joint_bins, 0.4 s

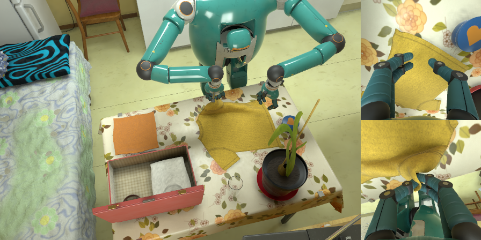R joints 62 56 -66 126 -99 87 6, 288 -145 93, -18 5 -98, -27 -96 0, 0, tips 0 -13 144, 12 -1 145, -12 0 145. L joints 74 44 -73 108 77 -88 -76, 384 96 95, -3 3 -100, 91 42 -2, 31, tips 0 24 146, 12 -24 147, -12 -24 147. Torso joints 486. Base. Camera 1165 -416 1290, -55 6 -84, 18 98 -5

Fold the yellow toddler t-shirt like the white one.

118 127 118 154 90 129 171 0 128 128 128 128 128 128 128 128 128 130 135 121 145 124 135 101 62 128 128 128 128 128 128 128 128 128 128 128 128 128
